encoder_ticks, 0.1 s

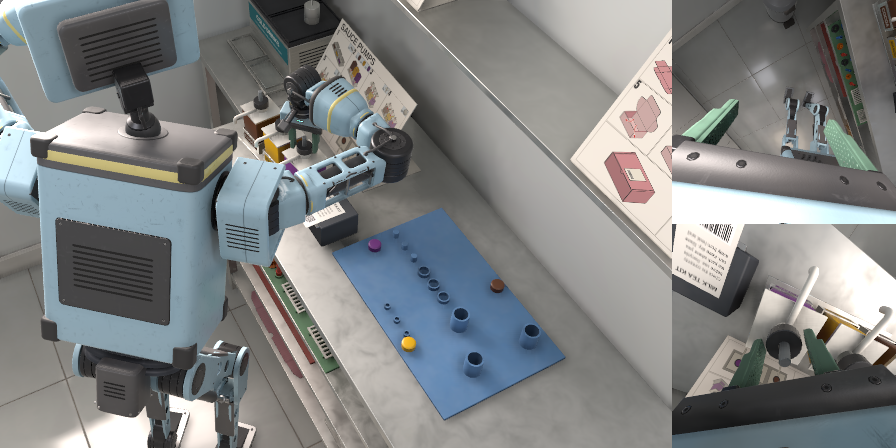R joints 110 49 -84 109 -93 93 -115, 481 -236 164, 0 0 -100, 9 100 0, 50. L joints 137 53 -70 118 122 -115 75, 358 243 408, 0 0 -100, 0 -100 0, 110. Torso joints 417. Base. Camera -948 -633 1578, 64 14 -76, 22 -97 1
3297,2610,1096,3291,988,3106,735,50,3612,2649,1256,3396,3438,741,2906,110,417,0,0,2048

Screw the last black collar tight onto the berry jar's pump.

3296,2610,1096,3292,988,3107,735,35,3612,2649,1256,3396,3438,741,2906,110,417,0,0,2048
